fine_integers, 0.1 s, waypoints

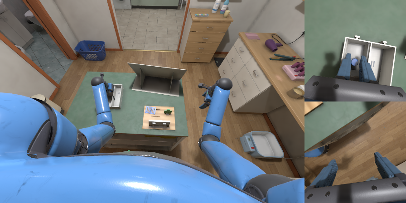R 578 -253 116, 13 9 -99, 98 -18 11, 94. L 573 478 51, 42 10 -90, 25 -97 1, 24. Base. Camera 97 15 790, 51 11 -85, 22 -98 0
57776,-25348,11568,23944,19997,2453,9400,57272,47836,5111,-29923,-3805,-6808,2372,0,0,0

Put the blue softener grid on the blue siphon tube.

57757,-25369,11560,23943,19997,2459,9400,57209,47722,6576,-29998,-3817,-6596,4972,0,0,-3
